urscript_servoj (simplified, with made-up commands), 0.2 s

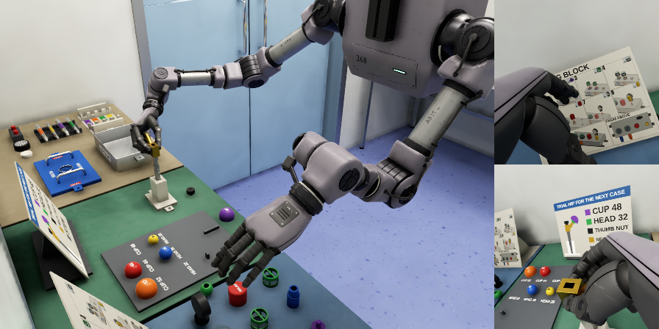R joints 20 45 71 98 -67 -4, 549 -428 197, 1 80 -60, 100 0 1, 15, tips 15 32 124, 22 63 125, 5 63 125, -12 43 56, -28 40 51. L joints 27 -6 102 0 -73 13, 646 209 285, 31 -24 -92, -95 -17 -28, 96, tips 15 12 123, 26 -105 124, 5 -106 125, -16 -106 122, -40 -102 103. Torso joints 588. Base. Camera 964 691 819, -48 -71 -51, -82 57 -1
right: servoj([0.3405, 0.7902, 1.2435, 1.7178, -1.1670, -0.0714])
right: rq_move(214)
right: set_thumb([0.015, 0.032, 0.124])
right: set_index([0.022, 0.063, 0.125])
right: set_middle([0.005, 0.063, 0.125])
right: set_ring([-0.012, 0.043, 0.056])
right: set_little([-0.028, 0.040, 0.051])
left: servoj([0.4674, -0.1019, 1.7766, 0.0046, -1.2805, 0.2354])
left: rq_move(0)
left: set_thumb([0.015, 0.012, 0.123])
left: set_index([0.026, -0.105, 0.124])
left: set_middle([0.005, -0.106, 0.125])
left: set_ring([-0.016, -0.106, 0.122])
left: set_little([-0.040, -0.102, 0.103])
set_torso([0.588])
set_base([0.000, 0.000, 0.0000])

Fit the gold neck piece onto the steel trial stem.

right: servoj([0.3603, 0.7572, 1.1738, 1.7033, -1.1752, -0.1304])
right: rq_move(254)
right: set_thumb([0.021, 0.071, 0.104])
right: set_index([0.020, 0.041, 0.116])
right: set_middle([0.005, 0.042, 0.114])
right: set_ring([-0.012, 0.042, 0.056])
right: set_little([-0.027, 0.039, 0.051])
set_base([0.000, 0.000, -0.0002])
